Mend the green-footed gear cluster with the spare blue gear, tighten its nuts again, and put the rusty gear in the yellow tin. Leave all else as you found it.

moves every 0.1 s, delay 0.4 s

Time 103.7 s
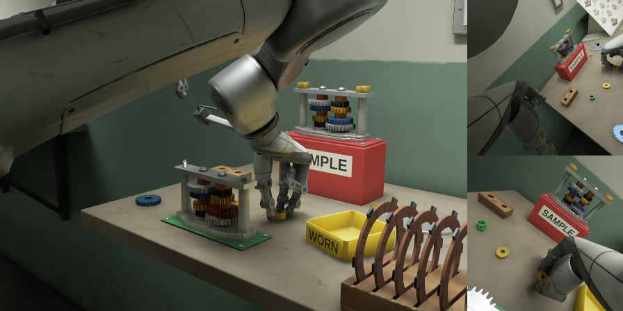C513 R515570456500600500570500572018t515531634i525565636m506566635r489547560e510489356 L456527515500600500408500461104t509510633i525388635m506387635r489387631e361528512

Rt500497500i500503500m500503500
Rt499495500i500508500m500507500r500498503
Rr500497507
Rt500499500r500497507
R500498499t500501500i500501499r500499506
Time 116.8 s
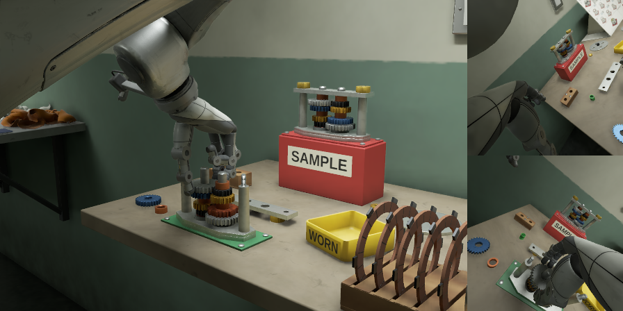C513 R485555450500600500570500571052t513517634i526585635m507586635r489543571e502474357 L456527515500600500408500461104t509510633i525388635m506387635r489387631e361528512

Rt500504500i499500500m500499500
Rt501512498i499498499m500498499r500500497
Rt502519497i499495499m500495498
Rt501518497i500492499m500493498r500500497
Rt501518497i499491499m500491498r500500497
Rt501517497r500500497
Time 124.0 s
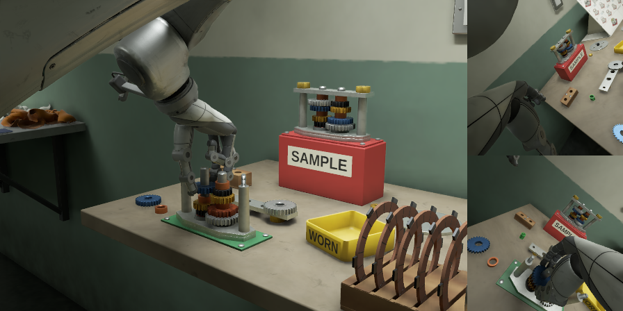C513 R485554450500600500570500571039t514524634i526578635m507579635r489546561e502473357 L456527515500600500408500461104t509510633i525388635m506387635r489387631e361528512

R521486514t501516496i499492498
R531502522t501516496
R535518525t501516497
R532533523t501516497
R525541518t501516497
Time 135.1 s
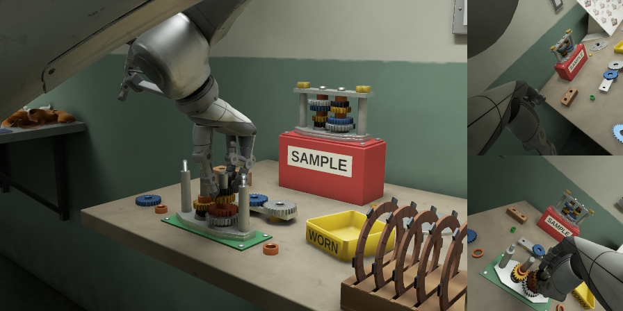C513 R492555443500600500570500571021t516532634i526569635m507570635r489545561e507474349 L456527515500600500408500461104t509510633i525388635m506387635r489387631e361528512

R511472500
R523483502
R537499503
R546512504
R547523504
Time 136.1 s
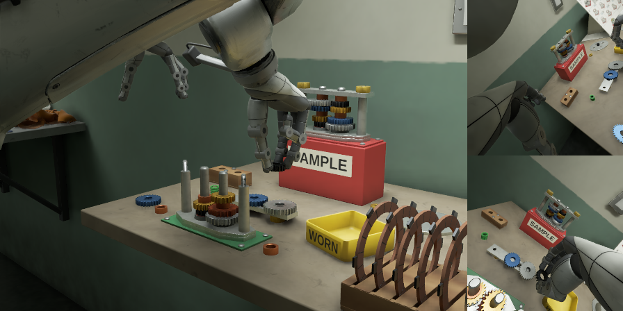C513 R517550445499600499570501571021t516532634i525570635m507570635r489546560e513480342 L456527515500600500408500461104t509510633i525388635m506387635r489387631e361528512

R502523499
R499514499t500507498m500496498
Rt500502500i500499500m500499500
R499501499t500499500i500501500m500501500
hold
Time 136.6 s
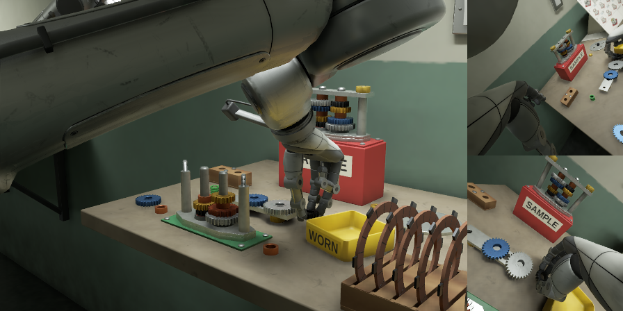C513 R526569446499600499570501571021t516532634i525570635m507570635r489546560e517492345 L456527515500600500408500461104t509510633i525388635m506387635r489387631e361528512

Ri500501500m500501500
Rt500499500i500501500m500501500
Rt500497500i500503500m500503500
Rt499496500i500504500m500503500
Ri500503500m500503500r500499503
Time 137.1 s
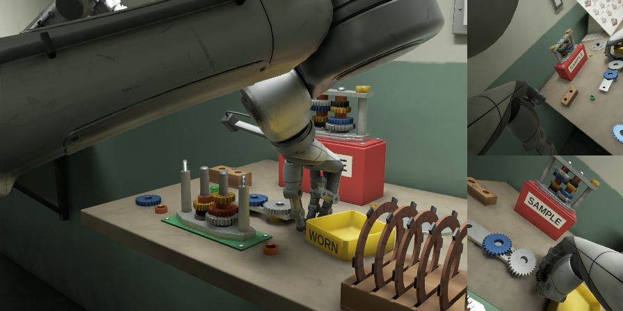C513 R526570446500600500570500571025t515531634i525571635m507572635r489546560e517493345 L456527515500600500408500461104t509510633i525388635m506387635r489387631e361528512

R499498499t500498500r500498506
R499492499t500498500i500501500m500501500r500497507
R499484498t500498500i500502500m500502500r500499506e497491499
R497471498t499495500i500505500m500505500r500500505
R494461498t499495500r500500503
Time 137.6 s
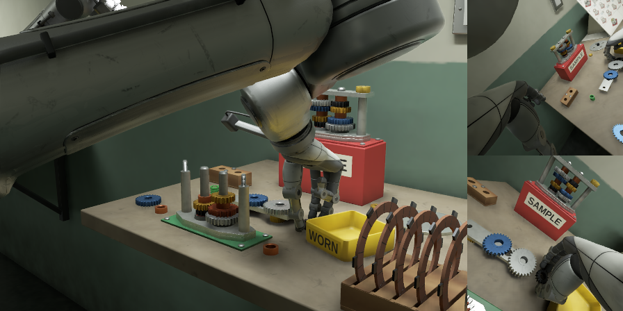C513 R526570446500600500570500571032t515527634i525575635m507575635r489546562e517493345 L456527515500600500408500461104t509510633i525388635m506387635r489387631e361528512

R487454497
R478454496r500500501
R468459495
R460467495
R453480494
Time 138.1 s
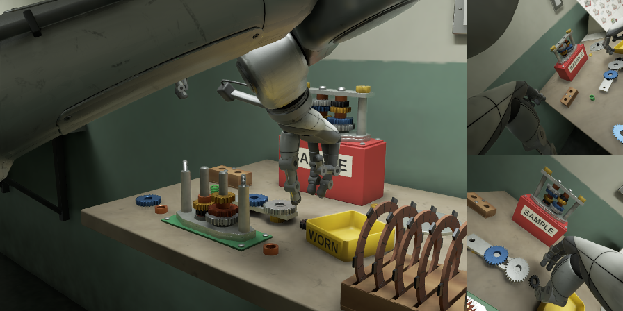C513 R523554446500600500570500571043t514522634i525580635m507580635r489544571e514483342 L456527515500600500408500461104t509510633i525388635m506387635r489387631e361528512

R450491493
R457505493
R467518495e492496513
R482531497
R494537498
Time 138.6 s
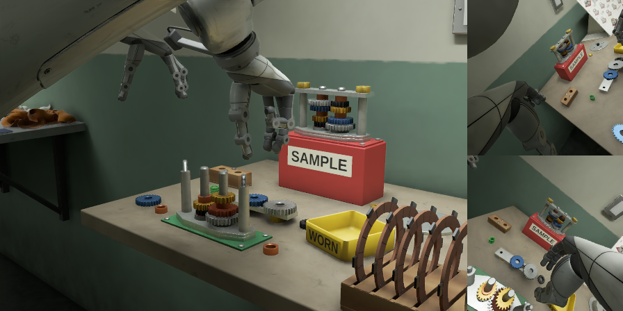C513 R501540444500600500570500571043t514521634i525580635m507581635r489544571e507470343 L456527515500600500408500461104t509510633i525388635m506387635r489387631e361528512

R499532498
R500521499t500502500i500499500m500498500
R499510499t501505500i500496500m500495500
hold
R499500498t501504500i500496500m500496500
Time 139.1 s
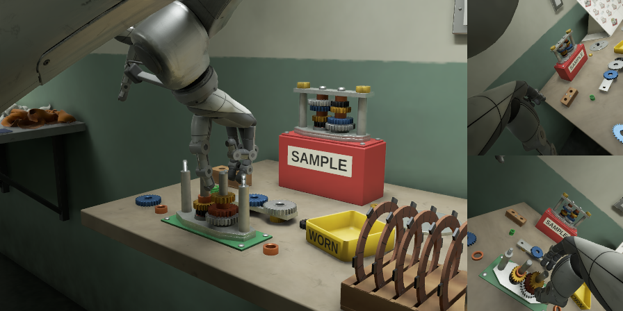C513 R492555443500600500570500571043t514521634i525580635m507581635r489544571e507473349 L456527515500600500408500461104t509510633i525388635m506387635r489387631e361528512

Rt500501500i500501500m500499500
Rt500506499i500498500m500497499r500500499
Rt501513497i500494499m500494498r500500497
Rt501513497m499493498
Rt500509498i499496499m499495498r500500497
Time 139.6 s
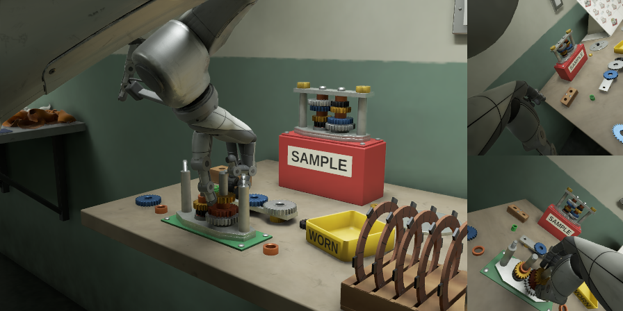C513 R492558443500600500570500571034t515526634i525576635m507575635r489544571e507474350 L456527515500600500408500461104t509510633i525388635m506387635r489387631e361528512

Rt500509498i499496499m500494498r500500497
Rt500510498r500500497
Rt500510498r500500497
Rt500510498r500501497
Rt500510498r500501497
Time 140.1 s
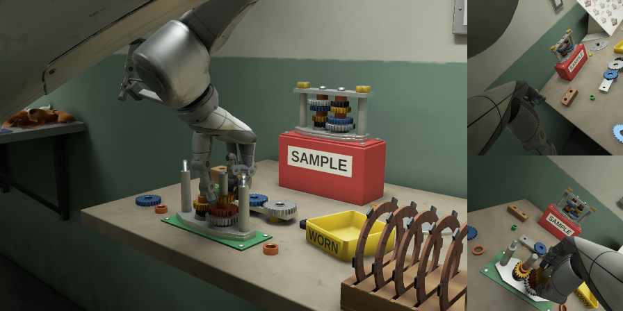C513 R492558442500600500570500571030t515528633i525574635m506574635r489544568e507474350 L456527515500600500408500461104t509510633i525388635m506387635r489387631e361528512

R500495499t500510498r500501497
R500489499t500510498
R499481499t500510498m500495499r500501498
R499475499t500510498
R500471499t500510498r500501499
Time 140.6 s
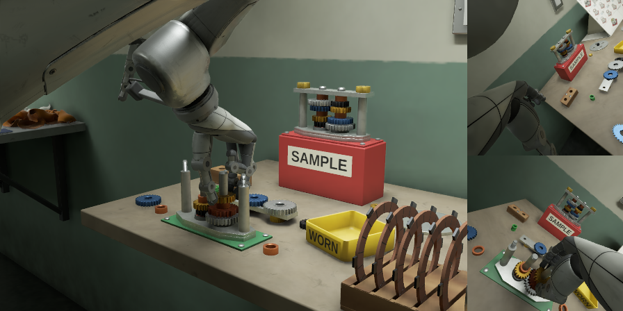C513 R492558443500600500570500571030t515528634i525574635m507574635r489545563e507474350 L456527515500600500408500461104t509510633i525388635m506387635r489387631e361528512

R500471501t500511497i500495499m499493498
R500477509t500513497
R502485520t500514497i499494499m500492498
R504496533t500515496m500492497
R505506541t500515496i499492498m500491497
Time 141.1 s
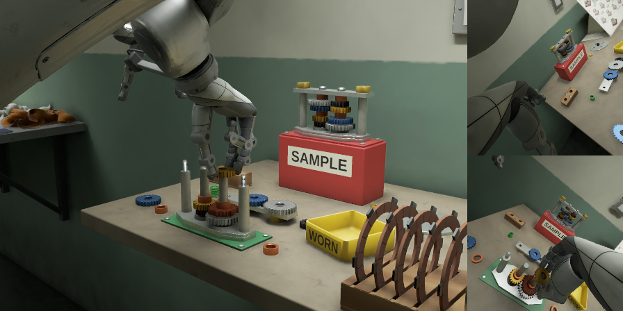C513 R492545443500600500570500571030t515528634i526574635m507574635r489546560e505469346 L456527515500600500408500461104t509510633i525388635m506387635r489387631e361528512

R504516543t500516496
R504524539t500516496m500491497
R504532532t500516496
R503537524t500516496i499493499
R501535514t500516496
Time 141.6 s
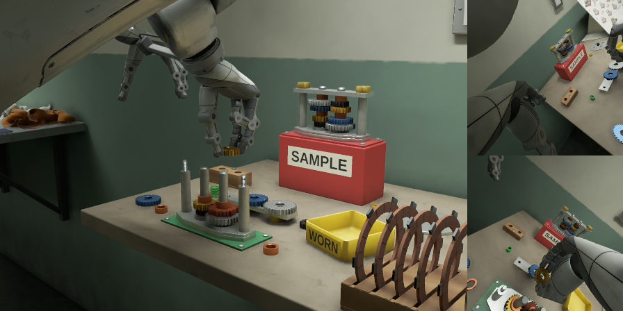C513 R494545461499600499570501571029t515529634i526574635m507574635r489546560e501475361 L456527515500600500408500461104t509510633i525388635m506387635r489387631e361528512

R500529506t500516496
R500521501t500516496e498510507
R499514499t500512497i499494499m500493498
Rt500504499i500498499m500498499
Rt500499500i500501500m500501500
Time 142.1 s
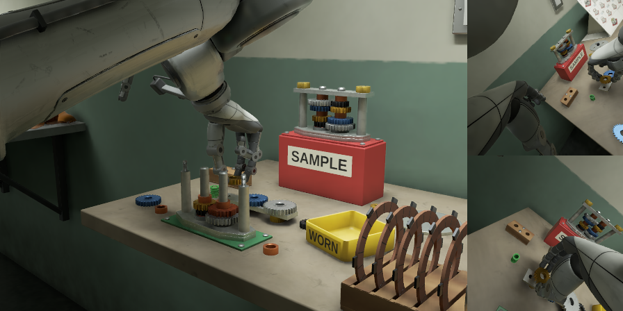C513 R496561473499600499570501571029t515529634i526574635m507574635r489546560e498487372 L456527515500600500408500461104t509510633i525388635m506387635r489387631e361528512

R500499499
Ri500501500m500501500
Rt500499500i500501500m500501500
Rt500497500i500503500m500503500
Rt499494500i500505500m500505500r500499503
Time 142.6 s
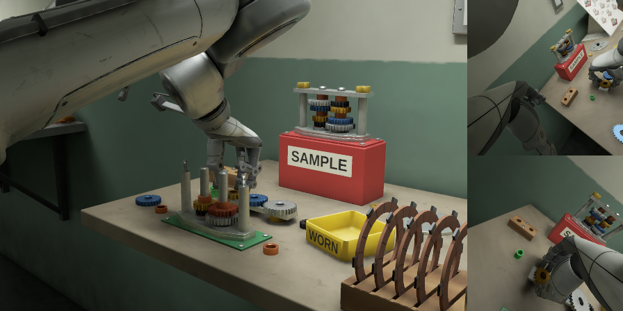C513 R496566473500600500570500571032t515527634i526575635m507575635r489546560e498489373 L456527515500600500408500461104t509510633i525388635m506387635r489387631e361528512

Rr500498506
Rr500497507
R499498498r500498507
R499491498
R500482498t500502500i499498500m500498500r500500504
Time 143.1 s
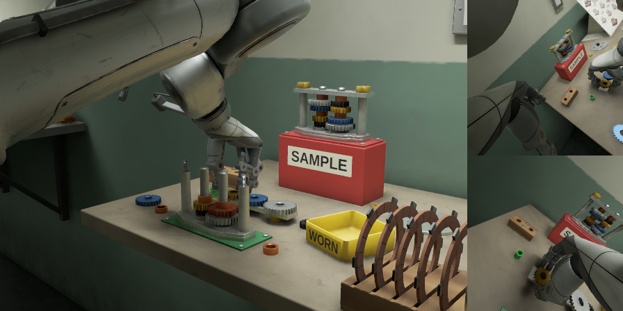C513 R496566473500600500570500571042t514522634i526580635m507580635r489545563e498489373 L456527515500600500408500461104t509510633i525388635m506387635r489387631e361528512

R500471496t501505500i499495500m500495500
R499464493i500495500m500495500
R497460485t501504500i500495500m500495500
R497460477t500501500i500499500m500499500
R496467468t500505499i500498499m500497499r500500498
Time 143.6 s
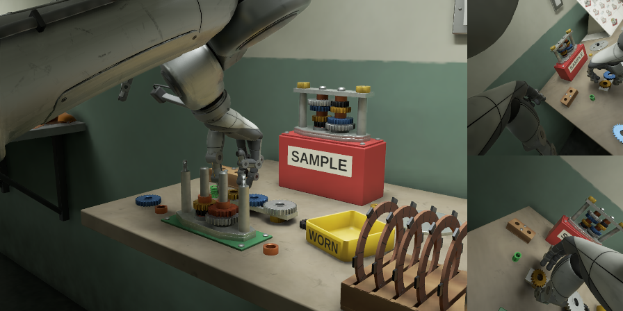C513 R496559473500600500570500571040t514523634i525578635m507579635r489543571e498486372 L456527515500600500408500461104t509510633i525388635m506387635r489387631e361528512

R495475461t500501500i500499500m500499500r500500499
R495485456t500501500
R495494455t500504499i500497500m500497499r500501499
R495507462t500499500i500501500m500499500r500500501
R496518472t500499500i500501500m500501500
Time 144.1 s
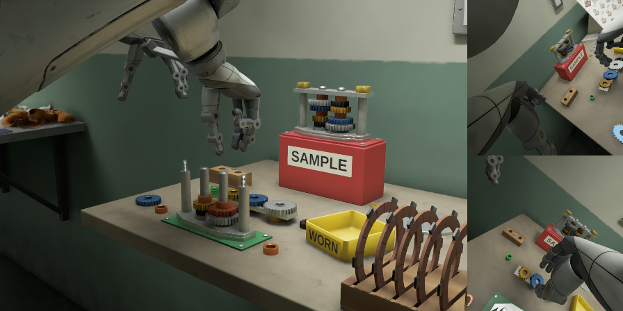C513 R494541459500600501570500571029t515528634i526573635m507573635r489543571e501472358 L456527515500600500408500461104t509510633i525388635m506387635r489387631e361528512

R498527484t500498501m500502501
R499531494
R499530499
R499526499
R499518498
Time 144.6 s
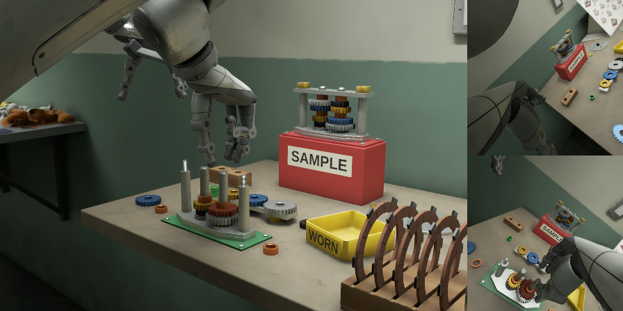C513 R492547443500600500570500571030t515528634i526574635m507573635r489543571e506470346 L456527515500600500408500461104t509510633i525388635m506387635r489387631e361528512

R499512498t500502500i500499500m500498500e500505506
R500507498t501505500i500496500m500495500
R500502499m500495500
Rt501504500i500496500m500495500
Rt500501500i500501500m500499500
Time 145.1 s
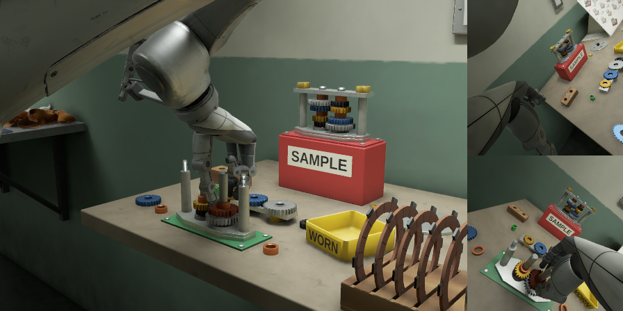C513 R492559442500600500570500571029t515528634i526573635m507573635r489543571e507475350 L456527515500600500408500461104t509510633i525388635m506387635r489387631e361528512

Rt500505499i500499500m500498499r500501498
Rt500506498i500499499r500500497
Rt501508498i500496499m500496499r500500497
Rt500508498i499496499r500500497
Rt500508498m500496498r500500497
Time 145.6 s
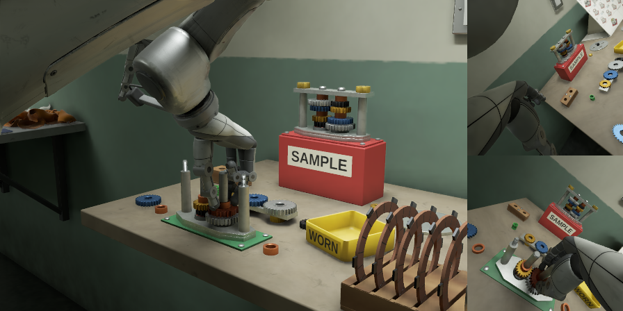C513 R492560442500600500570500571020t516533634i526570635m507568635r489543571e507475350 L456527515500600500408500461104t509510633i525388635m506387635r489387631e361528512

Rt500508498r500500497
Rt500508498i500497500r500501497
Rt500508498r500501497
Rt500508498r500501497
R499494499t500509498m499496499r500501497
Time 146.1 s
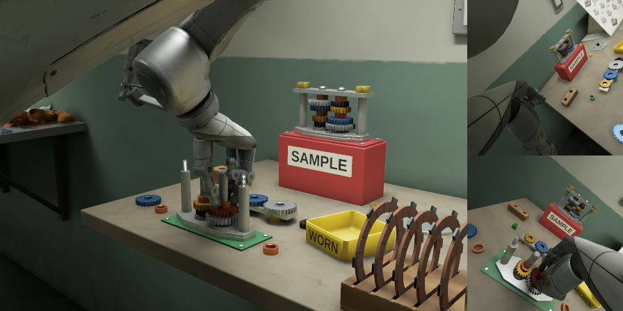C513 R492560442500600500570500571016t516535634i525567635m507566635r489544566e507475350 L456527515500600500408500461104t509510633i525388635m506387635r489387631e361528512

R499487499t500509498
R500477499t500509498r500501498
R500470499t500509498i499497499r500501499
R499467499t500506498m500497499
R500468497t500506498i500497499
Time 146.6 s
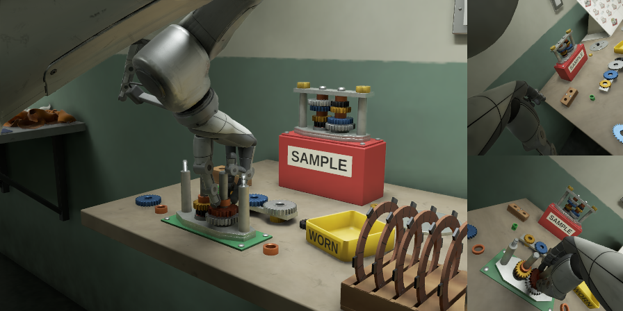C513 R492557443500600500570500571016t516535634i525567635m506566635r489545561e507474350 L456527515500600500408500461104t509510633i525388635m506387635r489387631e361528512

R506476490t500506498
R513483481t500506498
R521492470t499506498
R526498463t499506498e513501461
R527506461t499506499e514505460
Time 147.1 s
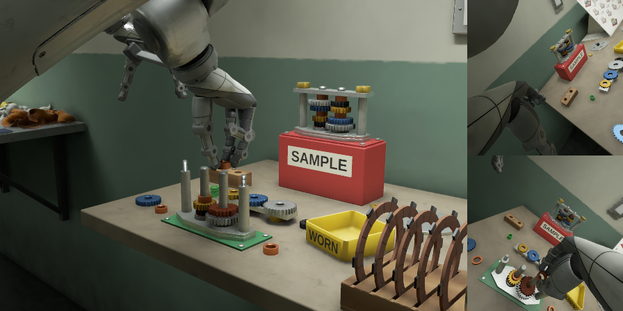C513 R492543442500600500570500571016t516535634i525567635m506567635r489546560e505469346 L456527515500600500408500461104t509510633i525388635m506387635r489387631e361528512

R526514463t499507498i499497499m500496499e514510463
R524524467t499509498i499496499e514515469
R521532471t499508498i499497499e513518476
R515538478t499506498m500497499e512520486
R510542484t499506499e511521495
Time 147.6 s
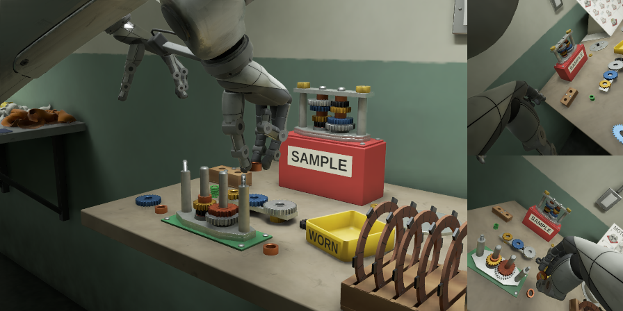C513 R506543423500600500570500572016t516535634i526567635m506566635r489546560e512469323 L456527515500600500408500461104t509510633i525388635m506387635r489387631e361528512

R505538491t499506498e510519501
R502530495t499506498e507516506
R500520498t499508498
R499513499t499505499i500498499m500498499
R499506499t500502500i500499500m500499500
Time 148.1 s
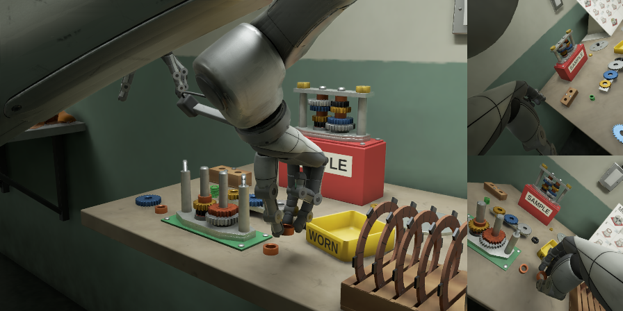C513 R514564412500600500570500571016t516535634i525567635m506566635r489546560e518479316 L456527515500600500408500461104t509510633i525388635m506387635r489387631e361529512

Rt500499500i500501500m500501500
hold
Rt500499500i500501500m500501500
Rt500499500i500501500m500501500
Rt500497500i500503500m500503500
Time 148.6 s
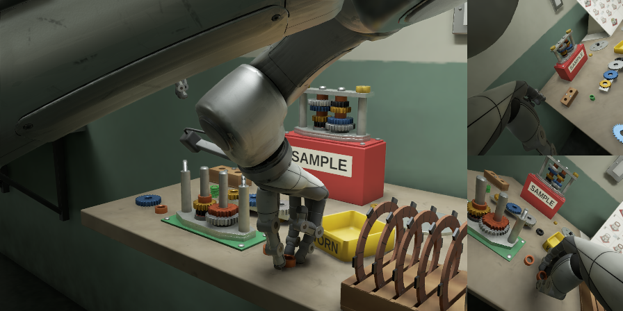C513 R514571412500600500570500571017t516534634i525567635m506567636r489546560e520483318 L456527515500600500408500461104t509510633i525388635m506387635r489387631e361529512

Rt499496500i500504500m500504500
Rm500505500r500498504
Rt500497500r500499506
R500498499i500501500r500499506
R500493499r500499506
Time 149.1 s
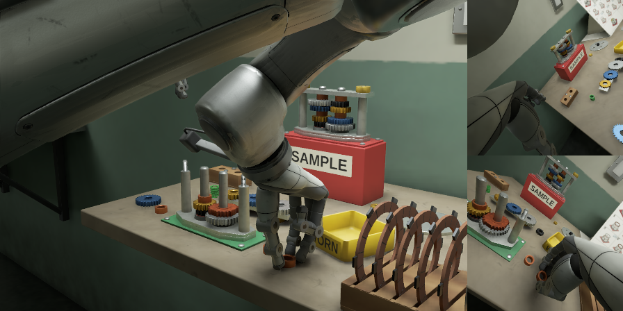C513 R514570412500600500570500571024t515531634i525571635m506570635r489546560e520483318 L456527515500600500408500461104t509510633i525388635m506387635r489387631e361529512

R499485499t500498500i500502500m500501500r500499505
R497471501t499495500i500505500m500504500
R495460504t499492500i500508500m500508500
R490455511t498490500i500510500m500510500r500500501
R484455520i500508500m500508500
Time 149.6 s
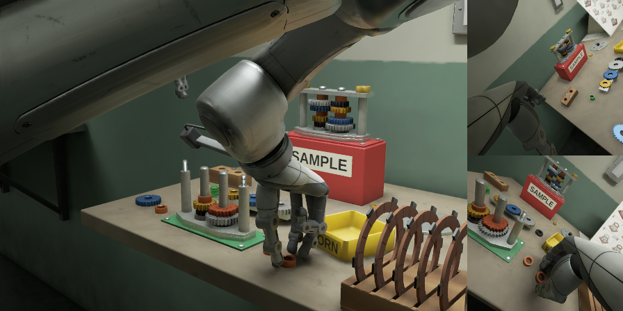C513 R514569412500600500570500571029t515528634i525573635m506574636r489544568e519482318 L456527515500600500408500461104t509510633i525388635m506387635r489387631e361529512

R478461529e486480527
R473469535e484482536
R469480540t500499500e484488543
R469491540
R473504535
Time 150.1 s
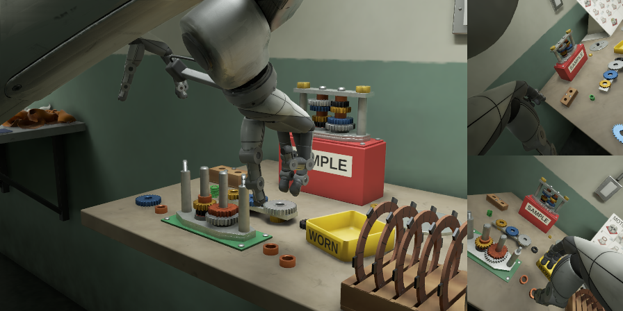C513 R508545421500600500570500571052t513517634i525585635m507585636r489544571e513470322 L456527515500600500408500461104t509510633i525388635m506387635r489387631e361529512

R479516527
R488527514
R496533503
R500534498
R500532497
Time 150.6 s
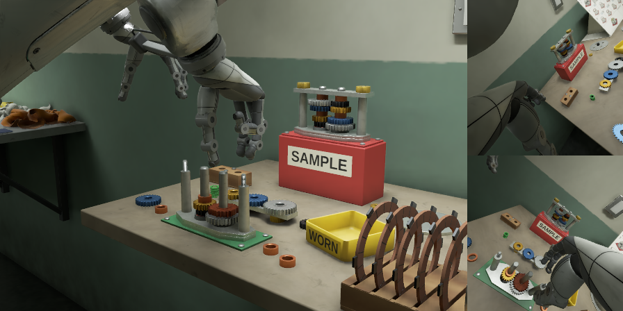C513 R493543441500600499570501571053t513516634i525585635m507586636r489544571e505468345 L456527515500600500408500461104t509510633i525388635m506387635r489387631e361528512

R499524498
R499516499
R499507499
hold
hold
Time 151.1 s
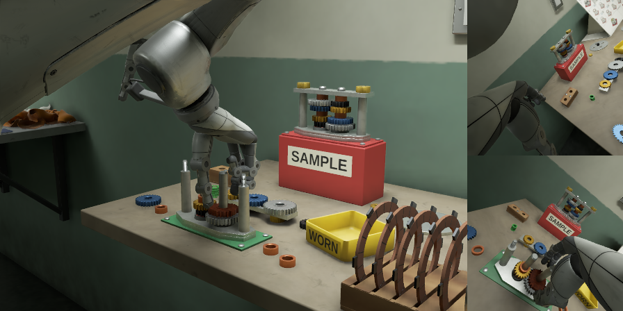C513 R492560442500600500570501571053t513516634i525585635m507586636r489544571e507475350 L456527515500600500408500461104t509510633i525388635m506387635r489387631e361528512

Rt500502500i500499501m500498500
Rt501505500i500495500m500495500
R500499499i500495500m500495500
Rt501505500i500495500m500495500
Rt501504500i500495500m500495500
Rt501504500i500495500m500495500
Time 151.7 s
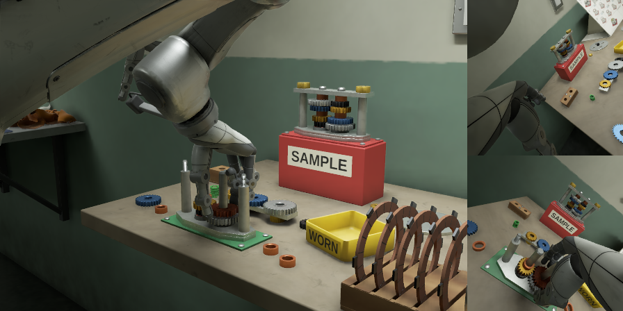C513 R492563443500600500570500571052t513517634i525585636m507585636r489544571e508477351 L456527515500600500408500461104t509510633i525388635m506387635r489387631e361528512

Rt500500499i500499500m500499500
Rt501509498i500496499m500496498r500500499
Rt501519496i499492498m500492497r500500497
Rt502525494i499488497m500488496
Rt502524494r500500497
